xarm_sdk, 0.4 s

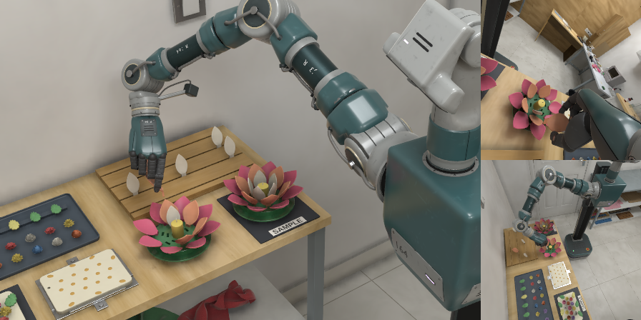R 369 -546 133, 13 2 -99, 20 98 5, 24, tips 14 20 124, 15 72 125, 6 45 65, -10 42 57, -22 41 52. Base. Camera 659 681 1035, -30 -76 -57, -91 40 -5
arm.set_servo_cartesian([368.7, -545.9, 132.7, 177.2, 7.1, 168.2])
arm.set_gripper_position(210)
arm.move_thumb(14.0, 19.9, 124.1)
arm.move_index(15.0, 72.5, 125.4)
arm.move_middle(6.4, 44.7, 64.8)
arm.move_ring(-9.8, 42.3, 57.2)
arm.move_little(-21.9, 41.4, 52.0)
base.move(0.0, 0.0, 0.0)

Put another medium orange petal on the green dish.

arm.set_servo_cartesian([388.3, -476.9, 132.4, 176.1, 6.2, 201.2])
arm.set_gripper_position(76)
arm.move_thumb(15.1, 26.8, 123.2)
arm.move_index(16.3, 65.7, 124.3)
arm.move_middle(6.4, 44.8, 64.9)
arm.move_ring(-9.8, 42.5, 57.0)
arm.move_little(-21.3, 40.5, 52.7)
